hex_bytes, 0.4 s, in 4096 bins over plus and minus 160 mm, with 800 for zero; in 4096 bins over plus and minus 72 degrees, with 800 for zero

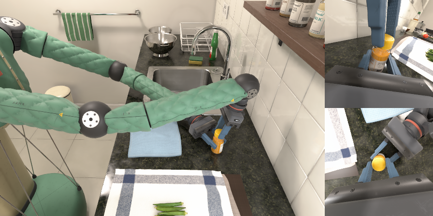R 219 589 644, -26 97 0, -2 0 100, 38. L 220 646 641, 55 17 -82, -83 0 -56, 42. Camera 1603, 0 59 81, 100 1 0

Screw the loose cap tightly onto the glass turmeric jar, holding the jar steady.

7F97FC8056D07FDC69B5B800801801800800800B5B
